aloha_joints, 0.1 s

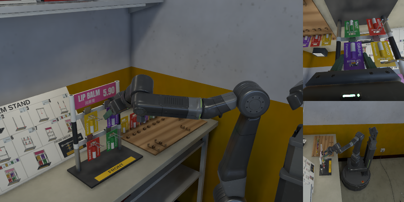R joints -37 5 81 -34 60 49, 531 153 218, 73 -5 -68, 7 100 -1, 59. Torso joints 163. Base. Camera -225 885 708, 56 -73 -38, -79 -61 1
[-0.647, 0.080, 1.414, -0.590, 1.048, 0.850, 0.53, 0.163, 0.000, 0.000, 0.000]

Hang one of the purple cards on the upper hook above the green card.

[-0.627, 0.102, 1.397, -0.583, 1.031, 0.835, 0.50, 0.163, 0.000, 0.000, 0.000]
